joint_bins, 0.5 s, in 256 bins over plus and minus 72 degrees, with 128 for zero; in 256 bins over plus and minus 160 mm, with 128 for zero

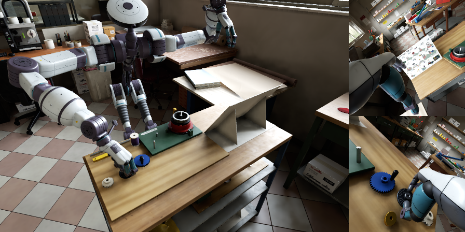R joints 133 57 -122 96 80 -30 22, 822 -315 20, 5 1 -100, 91 42 5, 19, tips 24 30 133, 26 86 135, 9 54 93. L joints 123 95 -49 123 96 -95 30, 477 483 423, 0 0 -100, -100 0 0, 119, tips 21 14 152, 30 -130 154, 6 -130 154. Torso joints 397. Base. Camera 1467 -424 746, -72 41 -56, 49 87 0

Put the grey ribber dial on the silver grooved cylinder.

128 128 128 128 128 128 128 26 128 132 128 128 125 128 128 128 128 128 128 128 128 128 128 128 255 128 128 128 128 128 128 128 128 128 128 128 128 128
